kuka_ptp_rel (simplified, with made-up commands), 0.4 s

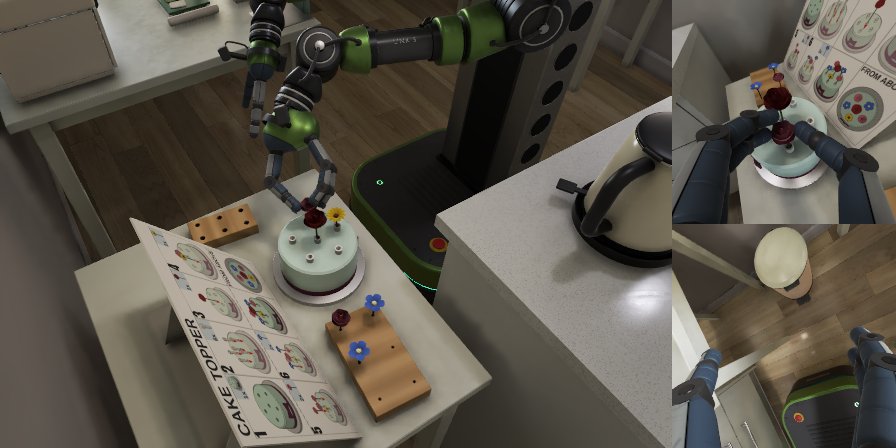R joints -3 -8 92 54 -54 90, 513 -112 27, 36 13 -92, -36 -89 -27, 126, tips 0 -75 146, 12 74 147, -12 74 147. L joints -23 4 85 -52 -55 163, 575 226 122, 26 85 -46, 87 -41 -27, 18, tips 0 19 145, 12 -13 145, -12 -19 147. Torso joints 560. Base. Camera 830 725 730, -34 -55 -77, -85 53 0

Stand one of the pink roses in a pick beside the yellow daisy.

L: PTP_REL {A1 0.07, A2 0.16, A3 -0.82, A4 -0.34, A5 0.45, A6 0.58}
L: GRIP(2.9)
L: SET_middle({middle_x 0.0, middle_y 1.2, middle_z -0.9})
